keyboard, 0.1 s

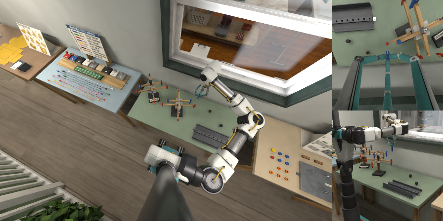R 283 824 487, -1 100 -4, -53 3 84, 8, tips 0 -10 199, 10 6 200, -8 5 199. Base. Camera 1179, 0 92 38, 100 0 0

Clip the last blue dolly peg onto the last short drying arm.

> a22 w12 q4 x8
